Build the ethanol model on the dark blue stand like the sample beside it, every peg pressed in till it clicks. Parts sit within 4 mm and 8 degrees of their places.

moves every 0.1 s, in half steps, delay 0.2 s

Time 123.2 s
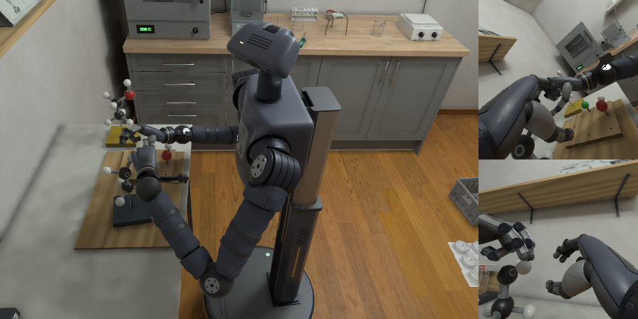C541 R412704500440528425447416511043t515517625i524576625m506576625r490540566l479539559e519738571 L435707488481572566520569431072t515497624i523410625m507410625r490460566l478461559e494725387

R481498575542480489500 L528552606494478500500e547564615
R498498582541472494500e457424639 L511556607493476499500e550552624
R515498579538466499500e475416623 L498558601494478497500e549536622
R529500569533462505500e493434585 L489560584496482496500e541522601
R537502563529460510500 L483562566497486497500
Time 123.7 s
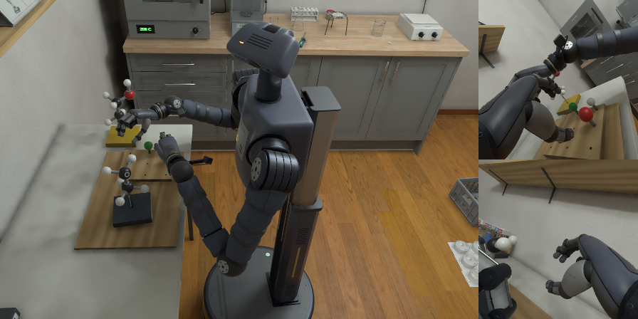C541 R408705518457561433443424468043t515517625i524576625m506576625r490540566l479539559e508731584 L442720516469575559534566433072t515497624i523410625m507410625r490460566l478461559e504739412

R538500556525460512500 L484556542499492499500
R536502549519464512500 L488542522
R529502537515474508500 L495524506
R520502523510482504500
R510502509506490503500
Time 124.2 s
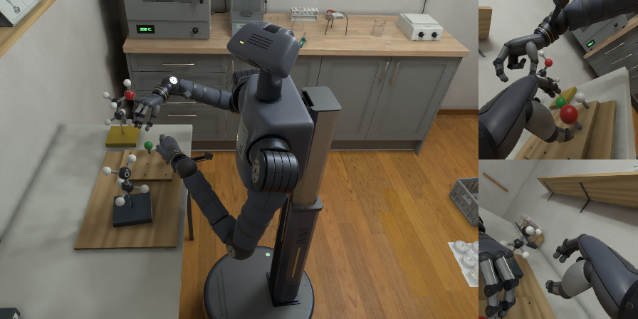C541 R418706534472572437468431435043t515517625i524576625m506576625r490540566l479539559e507719598 L439734529466577555541564435072t515497624i523410625m507410625r490460566l478461559e510743429

R503502503 L500500500
hold
hold
R494496486501494499500t500504500i500497500m500496500 L495514509497498500500t500496500i500504500m500503500
R487490469504486496500t500512500i500489500m500488500 L489524515t500488500i500512500m500512500
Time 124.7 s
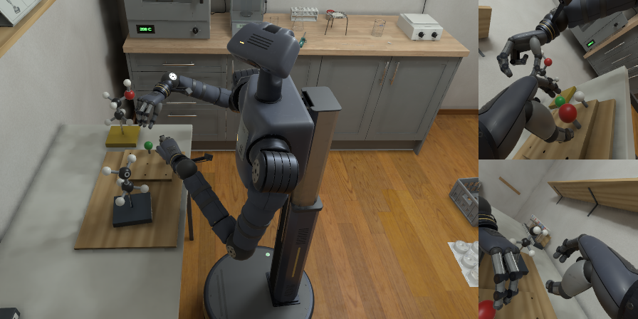C541 R420706536475574438473433431043t515517625i524576625m506576625r490540566l479539559e506718599 L439734529466576555541564435072t515497624i523410625m507410625r490460566l478461559e510743429

R475482450507476495500t500512500i500489500m500488500 L489522515t500487500i500512500m500512500
R464476432510470495500t500502499i499500500m500499499 L493512507t500488500i500512500m500512500e489498498
R462470417510464492500t501509498i499497499m500496498r500500498l500500499 L496504502t500490500i500512500m500512500e490498493
R464468408510462492500t500501500i500499500m500499500r500500499l500500501 L499500499t500491500i500512500m500512500
R467468403508460491500t501509498i500494499m500493499r500500499l500500499 Lt500491500i500507500m500507500
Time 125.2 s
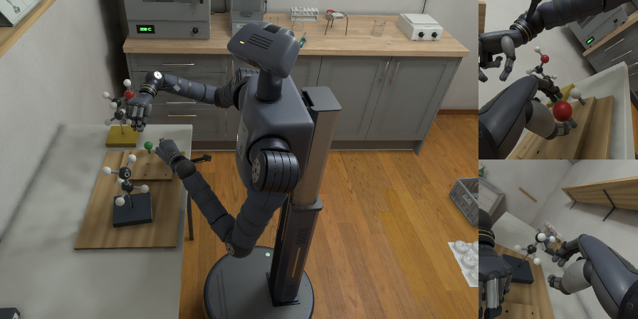C541 R415702524490579439485438423025t515527624i523568625m506567625r490540566l479539559e490713599 L437739532465577553541564435044t515483624i523424625m507423625r490460566l478461559e509742430

R469472397508458491500t501513496i499492498m500492498r500500497l500500498 Lt500500499i500501500m500501500
R475474394509458490500t499499501i500500501m500499501r500500501l500500501 Lt501491498i499504499m499504498r500500498l501500499
R480478393511458491500t499498501i500501501m500501501r500500501l500500501 Lt501483496i499508498m499508497r500500497l501500497
R488488397514456494500t500504499i500498500m500498499r500501500l500500499 L501484499t502479495i499510497m499510496e488498495
R495498404517454496500t500497501i501499500m500502500r500500501l500500501 L501464496t501479495i499512497m500512496r500500497e484496497
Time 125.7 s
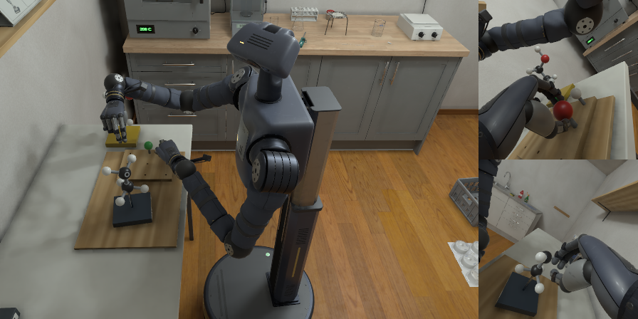C541 R408695497521583448511446417010t516536623i523562625m506560624r490540565l479539559e455706578 L437739532465577553541564435034t515479624i524430626m506430625r490460565l479461559e509742430

R503512416517456499500 L503446484505494507500i499512497r500500497l500500498e504500501
R509524430514464499500 L507436469508488515500l500500498e533508500
R515532454508478500500 L512444448514480523500t502478494r500500497l500499498
R517534478 L514456431519472530500
R514526494t500499500 L514466421519474536500r500499497l500499498
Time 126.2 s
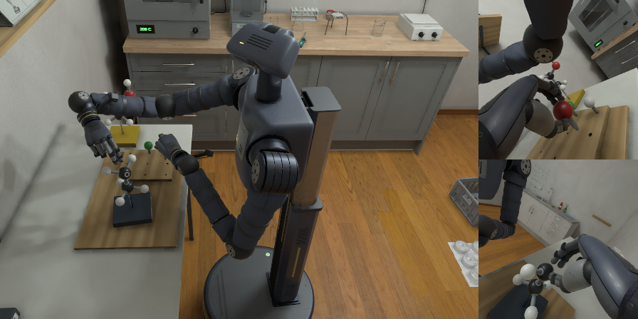C541 R409698475539588472542456420015t515532624i524562625m506563625r490540566l478539560e438695549 L438726527456572554540570440032t515478624i524431625m506431625r490460561l479461555e510743430

R507514498 L511470416519478539500
L507472412519486542500
L505476408518494543500r500499498l500499498
L502478405518502543500
L500478408516508544500
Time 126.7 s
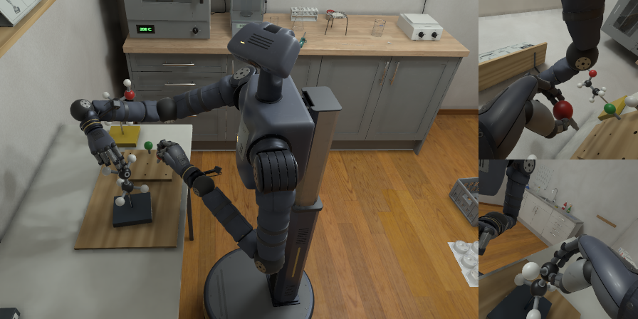C541 R412702473539588473543457421017t515531624i524562625m506564625r490540566l478539560e439697547 L440716504426541553521589461032t515478624i524431625m506431625r490459558l478459553e532744418

Rm500499500 L495478407512512543500r499498499
L494480408509516543500
Rm500498500 L490480410505522542500
L486480414501528541500
L482480419494534540500
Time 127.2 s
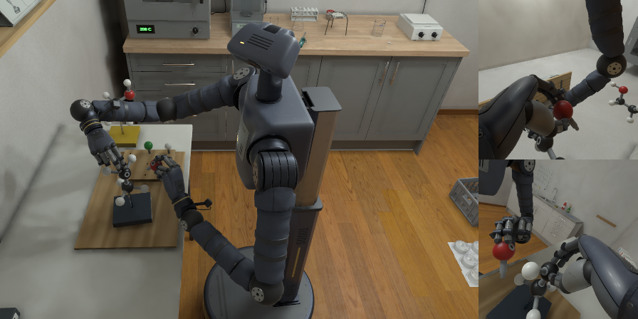C541 R412703473539588473543457421017t515531624i524562625m506564625r490540566l478539560e439697547 L440709480424503564479594472032t515478624i524431625m506431625r490457556l478458551e528735388

Rm500498500 L479480425488540537500
Rt499501500 L477480433483540533500
L477482444480538531500
Rm500497500 L478484453480536528500
L477486460483534525500
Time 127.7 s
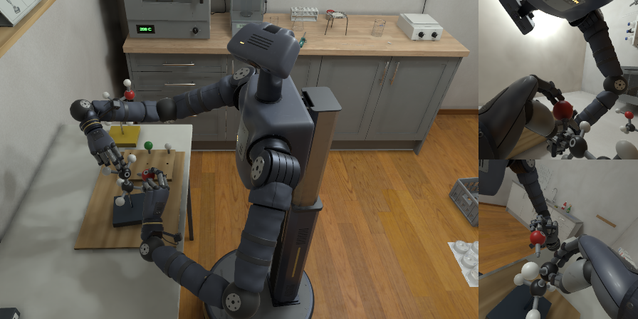C541 R412702473539588473543457421017t515531624i524562625m506564626r490540566l478539560e439697547 L437703460451488587440577478032t515478624i524431625m506431625r490457556l478458551e509718370

L473492473486530522500
L468496487487526520500
L468504506492516512500
Rt500501500m500497499 L471510520
L484508518
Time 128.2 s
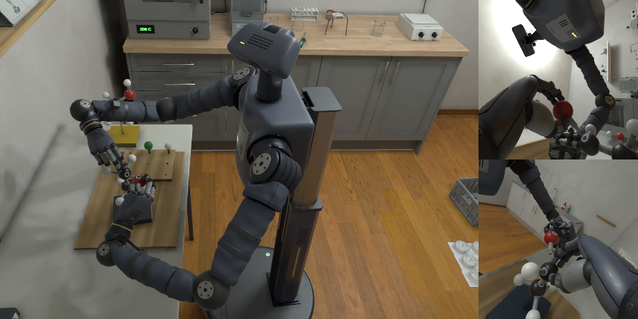C541 R411702473539588473543457421017t515531624i524562625m506563626r490540566l478539560e439697547 L430701453480494598420559488032t515478624i524431625m506431625r490457556l478458551e488709373

L493502507500500500500
Rm500497498
hold
hold
L500500500497502500500
L499500501494502500500
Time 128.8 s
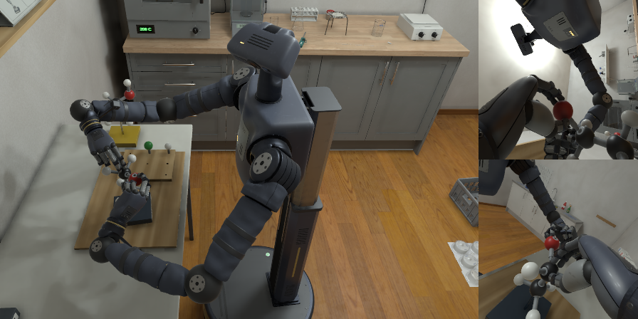C541 R412702473539588473543457421017t515531625i524562625m507563625r490540566l478539560e439697547 L428702455481494598420559488032t515478624i524431625m506431625r490457556l478458551e486710375

L497502503494502500500
Rm499496499 L496502504
L495502506
Rt501500499 L495502506
L495502506
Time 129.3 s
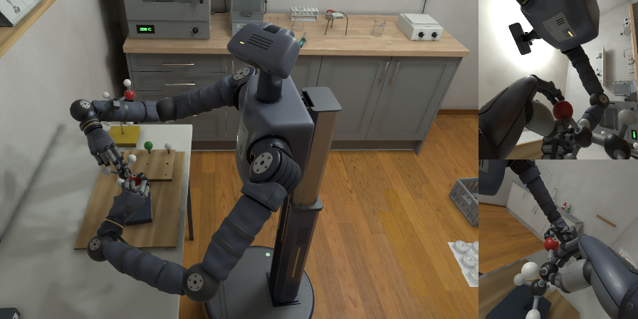C541 R412702473539588473543457421017t515531625i524562625m506563625r490540566l478539560e439697547 L427703456482497598420559487032t515478624i524431625m506431625r490457556l478458551e485709375

L493504507
hold
hold
Rt500506499i499497500r500500499l501500499
Rr500500498l501500497
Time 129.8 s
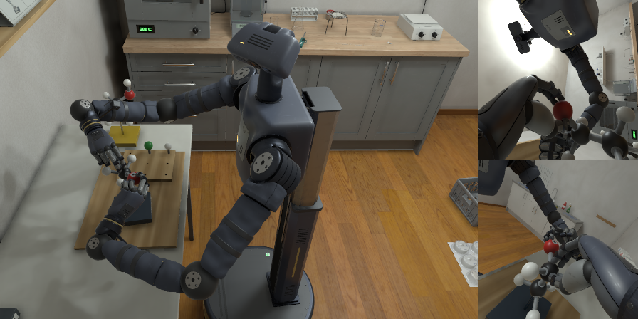C541 R412702473539588473543457421017t515531624i524562625m506563625r490540566l478539560e439697547 L426703457483497598420559488032t515478624i524431625m506431625r490457556l478458551e483709377

Ri499498499r500500497 L497500500t503475493i498514496m500512496
L494502503t505463486i497520494m499518493
R501504499r500501498l500501498 L490504505t505460484i497522493m499520492
R503506497r500501498 L489504506t505459483i497523492m499521492
R504508496r500501498l500500498 L489506506m500522491
R504510496r500501498l500500498 L489508509i496525492
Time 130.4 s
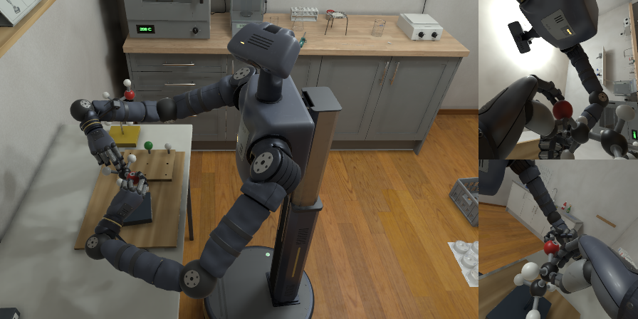C541 R412702473539588473543457421014t515533624i523560624m506563625r490540563l479540556e439697547 L425704458483496598420558488031t516476624i524431626m506430625r490457556l478458551e482709378

R504510496t501505499m501498500r500501498 L488508511
Rm501499500 L488508511497498500500
hold
L490508508t504463485i497527491m498524490
hold
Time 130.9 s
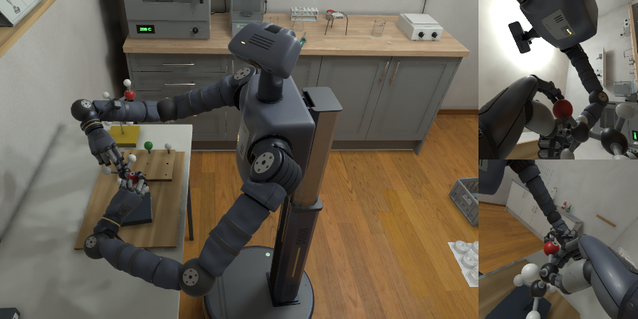C541 R412702473538588473543457420015t515531624i523560624m506562625r490542560l479540554e439697547 L425704458484496599419558489031t516475624i524429626m508429626r490457556l478458551e481709379

hold
R503510497501500499500
R501508499 L492508506
R500506500 L494506503
R499504501t502506498r499500501l500500501 L496506502
R499502501 L499504499
hold
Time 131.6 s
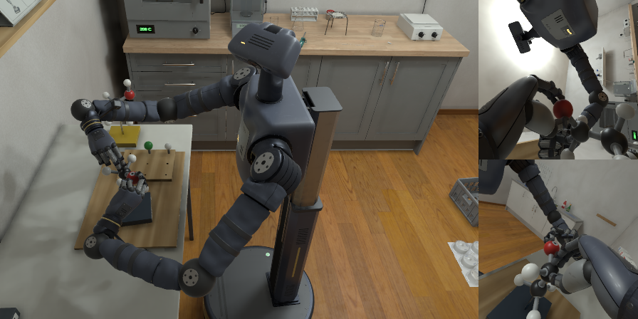C541 R412702473538588473543458420014t515532624i523560624m507563625r490542560l479540554e439697547 L425704458484497599420558489030t516475624i526430626m507429626r490457556l478458551e481709379

Rt502504499i500499500m499496498 L499504499
Rt501503500
hold
hold
Ri500499500 L499500499500500500500
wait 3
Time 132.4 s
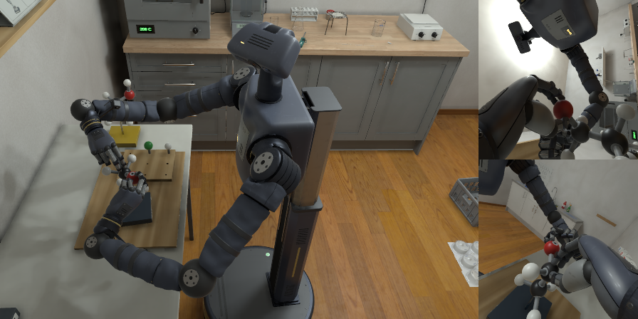C541 R412702473539588473543457420012t515534623i523560624m506563625r490542561l478540555e439697547 L425703458484497599420558489030t516476624i526431626m507431626r490457556l478458551e482709378

L500500500500500500500
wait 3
Rm500498500 Lt503470490i496519494m499516494
Rt500501500m500499500 Lt501489498i498506499m500506499
Rt500499500i500501500m500501500 Lt500501500i500499500m500499500
Rt500498500i500503500m500503500 Lt500502500i501498500m500498500
Rt500496500i500504500m500504500 Lt500503500i501497500m500497500
Rt500495500i500505500m500505500 Lt500503500i500496500m500496500
Rt500485501i500513501m500512501r500500502l500500502 Lt499510499i499489499m500489499r500502504l500501504
R500500500t500476501i500520501m500518501r500499503 Lt499509500i498490499m499490499r500501504l500501503
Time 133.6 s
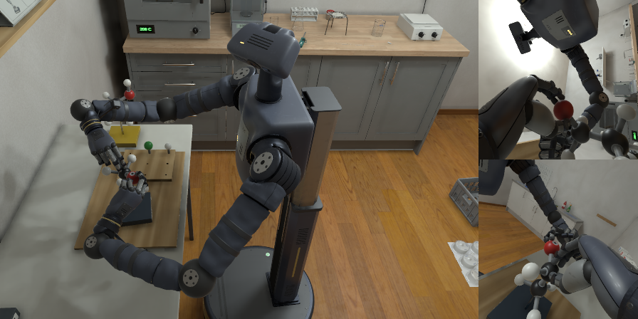C541 R412702473539588474543457420016t515532623i523562624m506565625r490542561l478540555e439697547 L425703458484497599420558489036t516479624i526428626m507428626r490457556l478458551e482709378

Rt500482500r500498503 Lm499494499r500502507l501502506
Rt500491500r500499503l500500502 L500500500t500502500i499498500l500501503
Lr500500504l500500503
Rm501501500l501500501 Lt500499500r500500502l500500502
Rr500500501l501500501 Lr500500502
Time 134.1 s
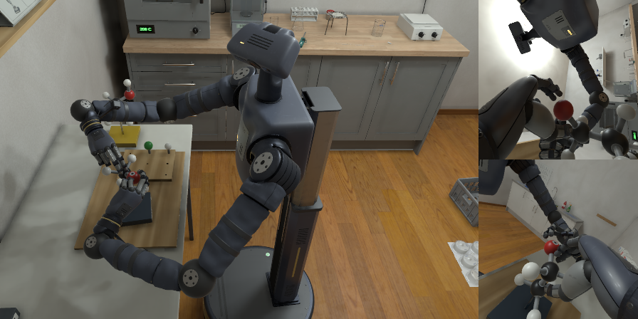C541 R412703473539588474543457420058t515510624i523583625m506584626r490540565l478540558e439697547 L425703458484497599420558489056t515489624i524418625m506418625r490460563l478460557e482709378

hold
R499496501l500499501 L501500499r500500502l501500501
R493484505 L502502483500498500500
R489470512 L505506464500496503500
R502468537497514506500l501500500 L509510457501490514500
R520476564496528510500 L509510460501484528500
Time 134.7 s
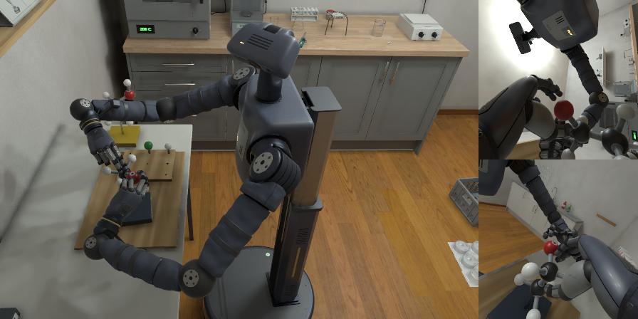C541 R411701473539588473543457420058t515510624i523583625m507584626r490540566l478539559e438696547 L425703457483497599420558488055t515488624i524418625m506418625r490459566l479460559e482709378

R538488586495538512500 L510510480501478541500
R546496595492544512500 L510512498501472552500
R549506595492546512500 L507514504501470555500
R550512591493544510500 L506514503504470555500
R548518590495544509500 L503516503504470555500
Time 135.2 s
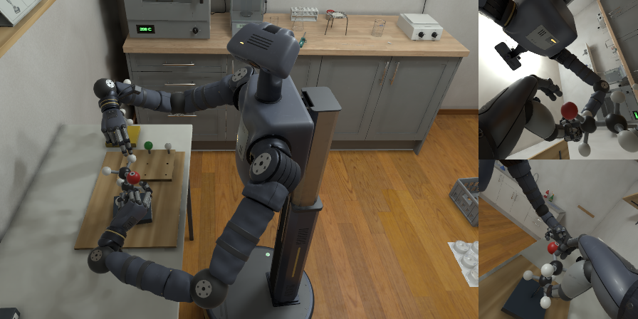C541 R416696491522590462523457413058t515510624i523583625m507584626r490540566l479539559e449704571 L427706449469489594409533474055t515488624i524418625m506418625r490459566l479460559e491709371

R546524590493544507500e639494615 L503516506503470554500
R540526582495538506500e635472601 L503514506501472550500
R535526572496532504500e623472573 L503512506502476545500
R532528564496528504500e615504537 L500512503502476542500
R530534562496530504500e617550496 L500514503504476544500
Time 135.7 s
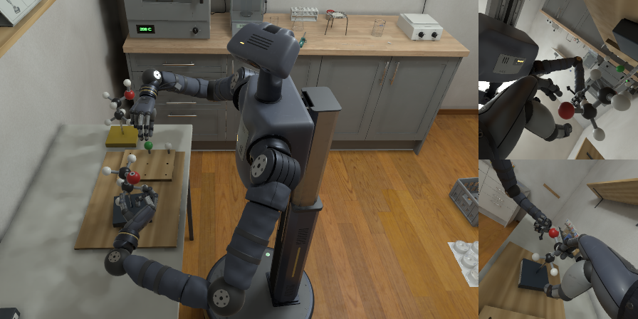C541 R427701515496588452491452413058t515510624i523583625m507584626r490540566l479539559e483705603 L427709450455467583415488449055t515488624i524418625m506418625r490459566l479460559e501714369

R529538567494534503500e621572464 L500514503504474547500
R531546576496538502500e631566451 L500514506503472551500
R531556582494542503500e639552442 L502516507503470554500
R531566582493542502500e635544431 L500516506503470554500
R527572578492542500500e622536422 L499516504503470554500
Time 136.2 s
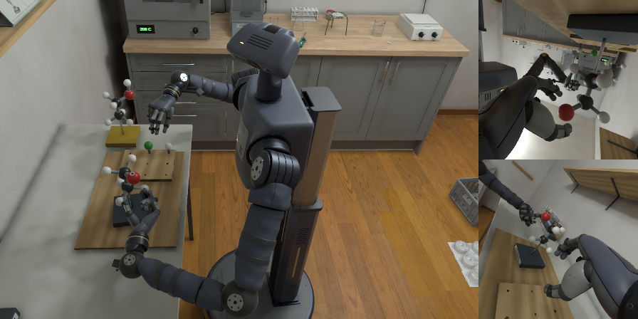C541 R434710533477585452467447422058t515510624i523583625m507584626r490540566l479539559e517715602 L427712450456445571442457431055t515488624i524418625m506418625r490459566l479460559e510721372

R520578567494538500500 L497514503503470554500
R515580552494532500500 L496514504503472551500
R504570528497520500500 L497512506502474545500
R493554505499510499500 L499512504502474542500
R493532493 L497510503502480537500
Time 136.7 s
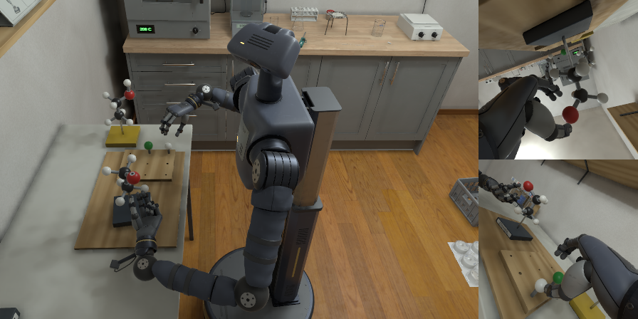C541 R440730554458581459442441444058t515510624i523583625m507584626r490540566l479539559e548725580 L427716451473423558494441419055t515488624i524418625m506418625r490459566l479460559e518732385

L497508503501486525500
R499502499 L499502501501492514500
hold
hold
hold
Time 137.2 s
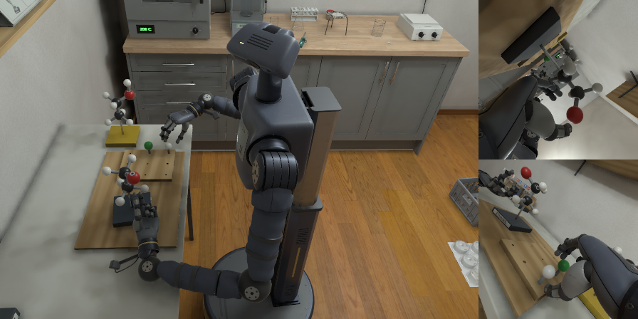C541 R438736553458581460440441445058t515510624i523583625m507584626r490540566l479539559e548726578 L427717452485417554519444420055t515488624i524418625m506418625r490459566l479460559e520736391

R493512493t500506500i501494500m500494500 Lt500494500i500506500m500506500
R487524488501498501500t500512500i501488500m500488500 Lt500488500i500512500m500512500
R488522489t500512500i500488500m500488500 Li500512500m500512500
R494512495t500511500i500487500m500487500 Lt500489500i500512500m500512500
R500506497t500510500i500488500m500487500 Lt500490500i500505500m500505500
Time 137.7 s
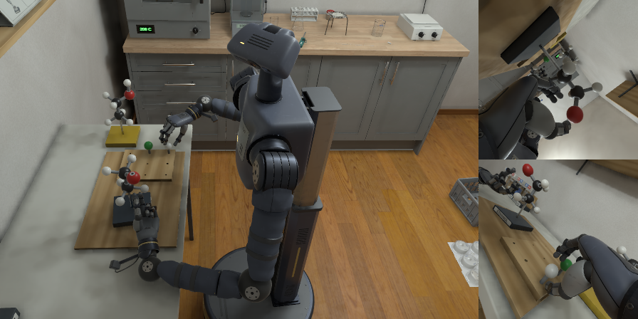C541 R437739551458581460441441444043t515517625i524575626m507576626r490540566l479539559e546727578 L428717452485417554520444420040t515481624i524426626m506426625r490459566l479460559e520736391

Rt500510500i500494500m500494500 Lt499496500i500506500m500505500
Rt500506500i500495500m500494500 Lt499497500m500503500
Rt500502499i499497499m499498498 Lt500499499
Rt500505498i499495498m499495497r500500497l500500498 Lt501493498i499504499m500504499r500500498l500500499
R500498500t501510497i499494498m499494497 L499498501t500499500i499501500m500501500r500501500l500501500
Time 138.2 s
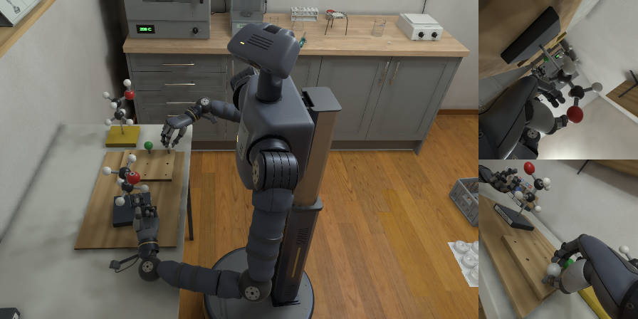C541 R436740551457581460441442444023t515527625i524565626m507565627r490540566l479539559e546728577 L428717452485417554520444420020t515471624i524436626m506436625r490459566l479460559e520736391

R500482500m500496498l501500497 L496486510t500496499i499503499m500502499r500500499
R500462497t501512497i499494499m500494499r500500497 L495472520t499502501i500499500m500499500r500500501
R498442482497494500500l501501498 L494464524
R495426461494488500500i499493498r500500497l500500498 L493466523501500499500t500502501m500499501
R491426435493478502500r500500497l500500498 L494476516
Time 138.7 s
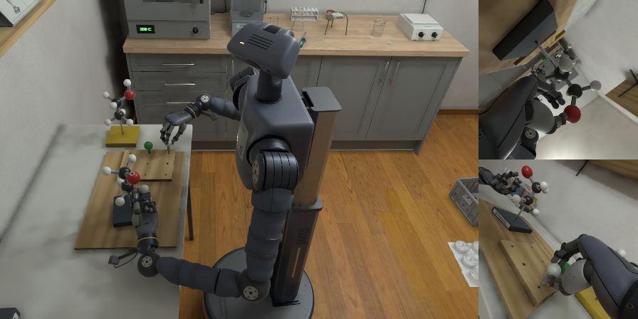C541 R436735550458581460441442444021t515527624i524563626m506563625r490540562l479539556e546727578 L427713455485417554520444420015t515468624i523438625m506438625r490460566l478461559e519736391

R490434416490472502500 L496488507
R488438406489472501500r500501497l500501498
R487438402490472499500
R484438399493476496500
R482438398493480493500r500501498l500501498
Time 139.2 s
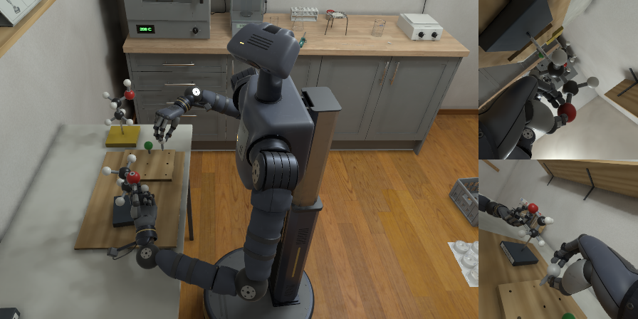C541 R434716529468577445455437437021t515527624i524562625m506563626r490540558l478540553e531727587 L426709457484417554519444420017t515469624i523437625m506437626r490460566l478461559e517736391

R479438395495484490500e370496501
R478438394498486490500e357494482
R476436392499490489500r500502499e354490462
R476436389501492490500e353488439 Lm500501499
R479432389503496494500e357482419
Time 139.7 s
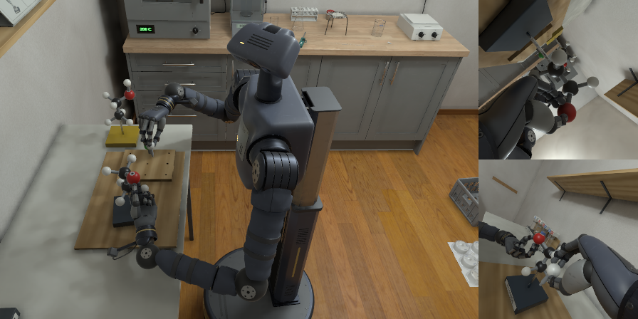C541 R430699501484577439461438432021t515527624i524562625m506563626r490541556l478541551e497725590 L426709457484417554519444420017t515469624i523437625m506436626r490460566l478461559e517736391

R480430391506498500500e368472408
R485432397509502508500e383462405 Lm501502500
R491438408511504515500e403458410
R495460425511506515500
R497484441509506514500 Lt500499500
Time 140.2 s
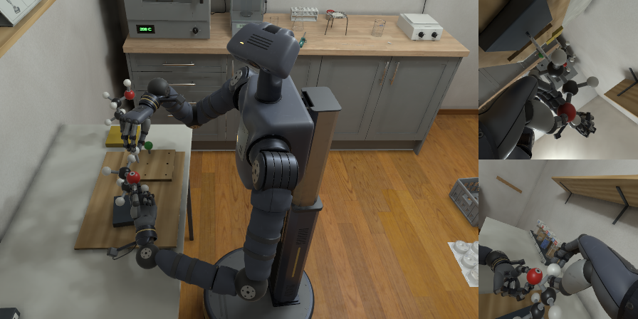C541 R425682472486581443462443427021t515527624i524562625m506563626r490543556l478542551e461719569 L426709457484417554519444419018t515469624i523437625m507436625r490460566l478461559e517736391

R498512466505504510500
R501530490 Lm500503499
R501524501
R500508503 Lm499504499
hold
